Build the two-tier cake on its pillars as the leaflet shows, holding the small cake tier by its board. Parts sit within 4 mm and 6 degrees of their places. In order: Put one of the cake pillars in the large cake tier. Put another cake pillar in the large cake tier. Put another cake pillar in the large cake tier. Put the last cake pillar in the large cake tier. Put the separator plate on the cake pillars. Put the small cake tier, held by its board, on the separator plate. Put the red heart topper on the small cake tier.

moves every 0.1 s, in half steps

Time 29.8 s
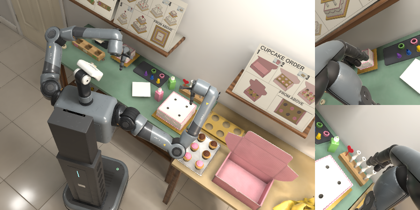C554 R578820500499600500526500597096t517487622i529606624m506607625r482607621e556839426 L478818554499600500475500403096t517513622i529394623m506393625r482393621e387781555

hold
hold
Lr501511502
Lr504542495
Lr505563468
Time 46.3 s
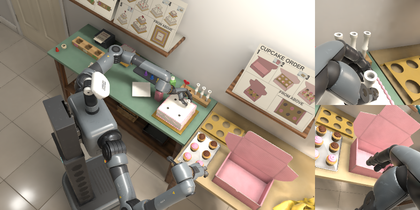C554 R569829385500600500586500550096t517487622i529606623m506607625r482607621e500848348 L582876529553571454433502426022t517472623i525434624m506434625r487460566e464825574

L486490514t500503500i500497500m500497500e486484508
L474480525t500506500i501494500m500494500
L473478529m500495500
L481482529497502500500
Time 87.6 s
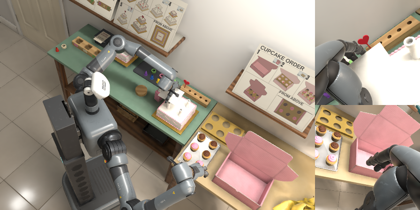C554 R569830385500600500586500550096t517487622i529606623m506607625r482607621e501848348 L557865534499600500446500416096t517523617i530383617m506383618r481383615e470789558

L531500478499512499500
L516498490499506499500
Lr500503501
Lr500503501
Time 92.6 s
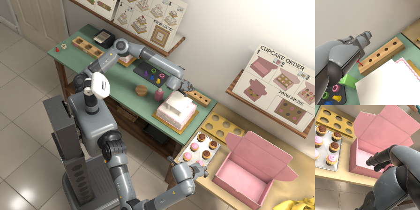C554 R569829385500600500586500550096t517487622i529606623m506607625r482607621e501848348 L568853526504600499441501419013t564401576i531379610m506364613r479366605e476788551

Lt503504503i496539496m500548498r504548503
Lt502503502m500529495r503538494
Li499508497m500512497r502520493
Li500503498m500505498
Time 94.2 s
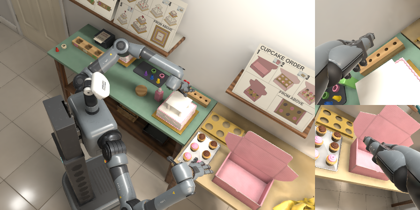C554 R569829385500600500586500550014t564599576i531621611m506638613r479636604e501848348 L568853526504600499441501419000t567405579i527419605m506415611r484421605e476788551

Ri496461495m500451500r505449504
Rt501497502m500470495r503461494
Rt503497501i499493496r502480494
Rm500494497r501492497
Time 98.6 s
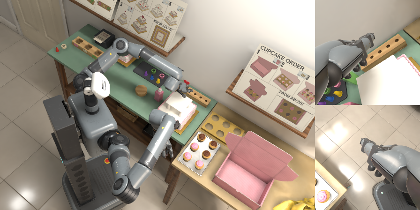C554 R542831427543582538475551418000t567595579i527581605m506585611r484579606e493794354 L564855525503600499445501416000t567405579i527419605m506415611r484421605e475787551

L428522492499476504500
L425522492497474506500
L428518492497476506500
L445512495499482504500e484488504
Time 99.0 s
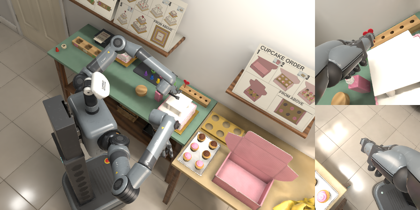C554 R542830427543582538475551418000t567595579i527581605m506585611r484579606e493794354 L549859523501600497462498408000t567405579i527419605m506415611r484421605e472785554

L462508498499486504500
L479504498
hold
L500500500500500500500
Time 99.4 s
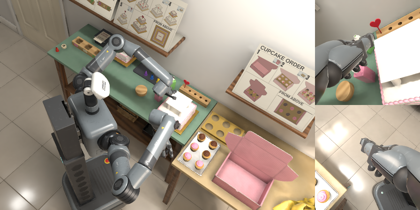C554 R542830427543582538475551418000t567595579i527581605m506585611r484579606e493794354 L543861523500600497468497405000t567405579i527419605m506415611r484421605e470783554

hold
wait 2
B500500503
B500500509
L500500500 B500500517
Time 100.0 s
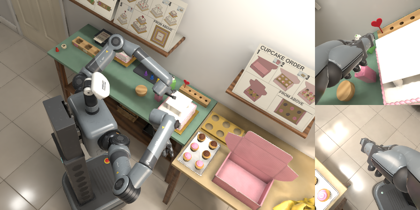C554 R543831429543582538476551418000t567595579i527581605m506585611r484579606e494794354 L542861524500600497469497405000t567405579i527419605m506415611r484421605e469783554

B500500525
R500500503500498500500 B500500531
B500500537
L499500501 B500500542
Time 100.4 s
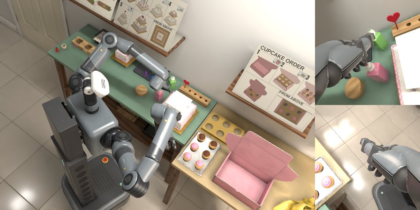C554 R545831440538582543485551415000t567595579i527581605m506585611r484579606e502794360 L535861535500600497479497402000t567405579i527419605m506415611r484421605e460783557

B500500548
L499500501 B500500553
B500500558
R499498501 L499500501 B500500563
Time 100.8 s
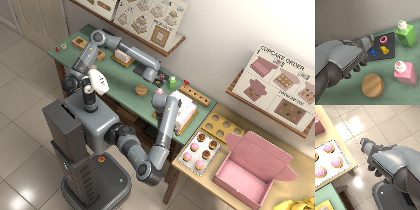C554 R546831459531582549499551414000t567595579i527581605m506585611r484579606e517794372 L520861551501600497495497400000t567405579i527419605m506415611r484421605e443783560

B500500568
R499500501 B500500572
B500500575
L499500501 B500500578
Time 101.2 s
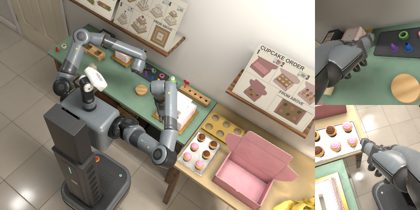C554 R542831483519582554518551416000t567595579i527581605m506585611r484579606e533794392 L496861567501600497517497402000t567405579i527419605m506415611r484421605e420783560

B500500580
B500500582
B500500583
B500500585
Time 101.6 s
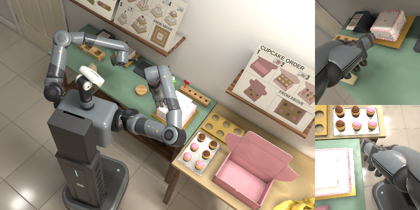C554 R531831509505582557539551423000t567595579i527581605m506585611r484579606e545794418 L466861579502600497541497409000t567405579i527419605m506415611r484421605e395783553

B500500585
B500500584
B500500583
B500500581
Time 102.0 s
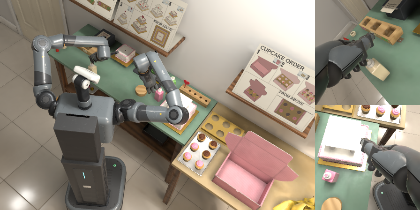C554 R514831532490582557557551436000t567595579i527581605m506585611r484579606e550794448 L433861583503600498563497422000t567405579i527419605m506415611r484421605e371783540

B500500579
B500500577
B500500574
B500500570
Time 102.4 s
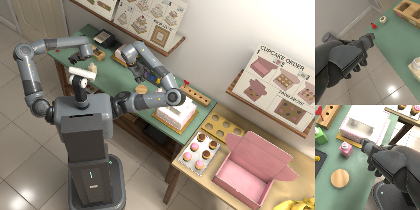C554 R494831548478582553570551450000t567595579i527581605m506585611r484579606e549794475 L403861580503600499579497439000t567405579i527419605m506415611r484421605e352783523

B500500566
B500500561
B500500556
B500500551
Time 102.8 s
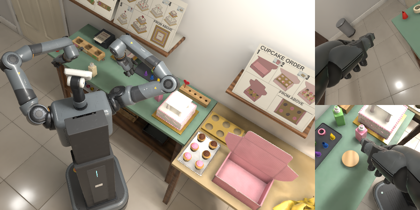C554 R475831558468582548578551464000t567595579i527581605m506585611r484579606e542794496 L381861572503600499589497454000t567405579i527419605m506415611r484421605e341783506

B500500545
B500500539
R503500500 L503498500 B500500533
B500500526
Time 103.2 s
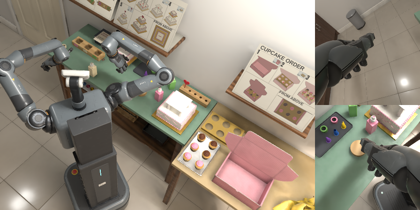C554 R463831562463582544582551473000t567595579i527581605m506585611r484579606e536794509 L368861565503600500594497465000t567405579i527419605m506415611r484421605e335783494

B500500520
B500500513
R501500499 L501500501 B500500507
B504500501
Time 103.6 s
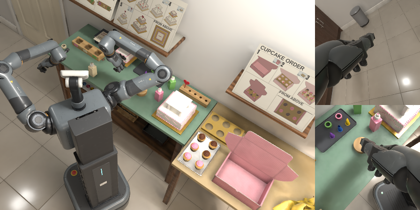C554 R460831563462582543583551476000t567595579i527581605m506585611r484579606e534794514 L364860563503600500595497468000t567405579i527419605m506415611r484421605e334783490

B514500500
B527500499
R494502508499500499500 B539500500
B550500500
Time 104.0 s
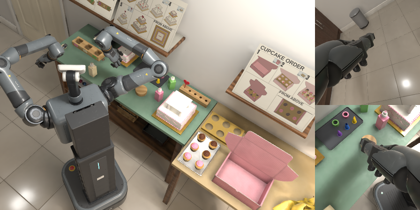C554 R453830574462582543583551476000t567595579i527581605m506585611r484579606e528794523 L358860574503600500595497468000t567405579i527419605m506415611r484421605e328783499

B557500500
B560500500
L501500499 B560500500
B557500501
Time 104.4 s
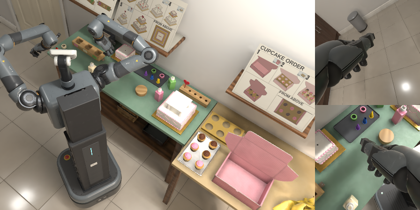C554 R440831597462582542583551476000t567595579i527581605m506585611r484579606e515794545 L344861597503600500595497468000t567405579i527419605m506415611r484421605e315783521

B551500501
B542500500
B530500500
B517500500
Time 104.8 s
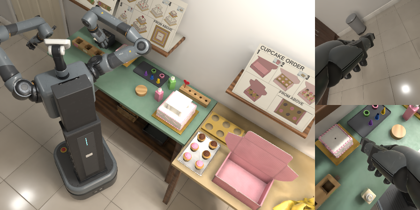C554 R431831612462582542583551476000t567595579i527581605m506585611r484579606e505794562 L335861612504600499595496468000t567405579i527419605m506415611r484421605e306783537

B505500498
B500500489
B499500477
R503500500 L501500501 B500500463
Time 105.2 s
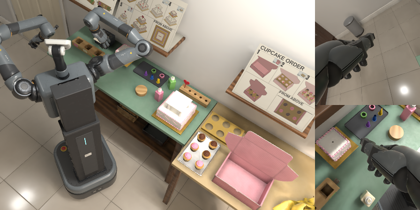C554 R436830610464582544582551472000t567595579i527581605m506585611r484579606e507794560 L340860614503600500593497464000t567405579i527419605m506415611r484421605e306783541

B500500452
L503500503 B500500443
B500500436
L503498497 B500500430
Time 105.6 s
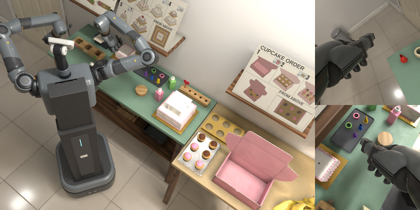C554 R455830603472582550575551458000t567595579i527581605m506585611r484579606e515794542 L361861624503600499586497448000t567405579i527419605m506415611r484421605e314784557

R501500499500502500500 B500500425
B500500424
B500500424
B500500427
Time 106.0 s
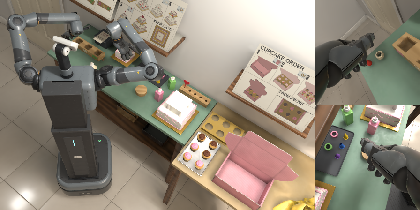C554 R477831589485582555563551442000t567595579i527581605m506585611r484579606e520794516 L391861631503600498571497430000t567405579i527419605m506415611r484421605e329784577

B500500432
B500500439
B500500448
B500500459
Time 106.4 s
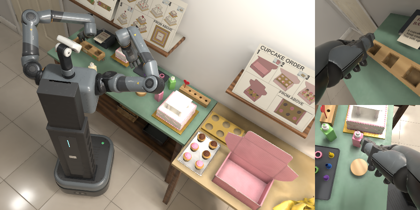C554 R491831575495582557552551431000t567595579i527581605m506585611r484579606e521794494 L414861632502600498558497418000t567405579i527419605m506415611r484421605e344783590

L497500500 B500500470
R496498501 B500500483
R496498504500498500500 L496500501
R497500503
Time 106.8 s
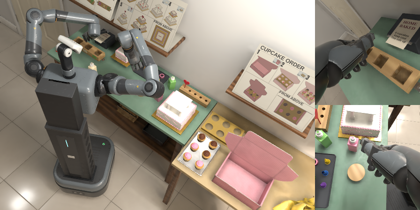C554 R493830571497582557549551430000t567595579i527581605m506585611r484579606e520794487 L419861631502600498554497416000t567405579i527419605m506415611r484421605e349783593

hold
hold
hold
R499522504497500500500 L491516503506506500500
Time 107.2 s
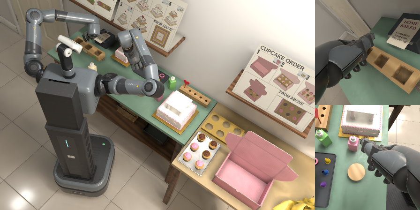C554 R493831572497582557549551430000t567595579i527581605m506585611r484579606e520794487 L419861631503600498554497416000t567405579i527419605m506415611r484421605e349783593

R497548511493502498500 L479534510510510499500
R496572518489502497500 L467550515514516497500
R494590523489502497500 L462562518518520499500
R495600524489502497500 L462568518520520497500
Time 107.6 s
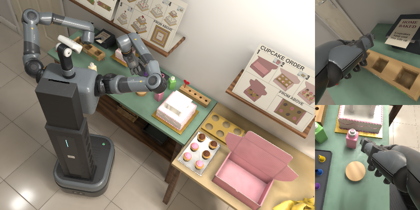C554 R492848575499586550549544425000t567595579i527581605m506585611r484579606e525795496 L411873635504599510542507410000t567405579i527419605m506415611r484421605e343786594

R497600523487500498500 L469566517518520496500
R495600527489494500500 L487562518516516499500
R495598532493488501500 L511554520511512500500
R497596540497482506500 L544546522504506501500
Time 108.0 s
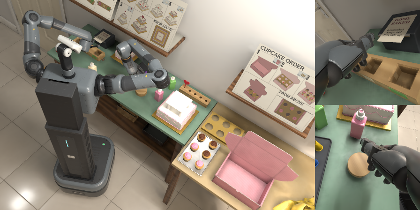C554 R491871582495590544554539425000t567595579i527581605m506585611r484579606e531804513 L411886640507598519532516407000t567405579i527419605m506415611r484421605e343791596

R497592542500474508500 L569536522500502503500
R497580542504470510500 L589524520496498507500
R498568544506468511500 L600514517491492508500
R499558551504468513500 L604510518486488505500
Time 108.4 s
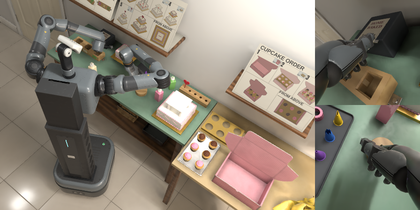C554 R489888592478588542566545439000t567595579i527581605m506585611r484579606e534813520 L431891644501599514534513407000t567405579i527419605m506415611r484421605e361800601

R499548559503470514500 L600506520482486501500
R499536568501476513500e499530540 L586506519476482495500
R501524569500482508500 L572504519473480493500
R501510569500486506500 L552502519473478490500
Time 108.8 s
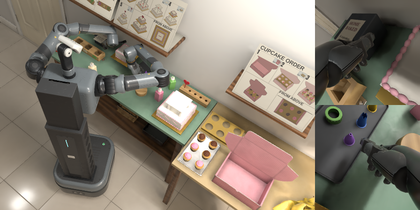C554 R489896606464586537571551451000t567595579i527581605m506585611r484579606e534820528 L449892648503600495547494412000t567405579i527419605m506415611r484421605e379812600

R501504564499490504500 L538500516473478487500
R502498562497494503500 L525500514476480484500
R501494561497498500500 L518500513478480483500
R501492558496500499500 L513500513476478481500
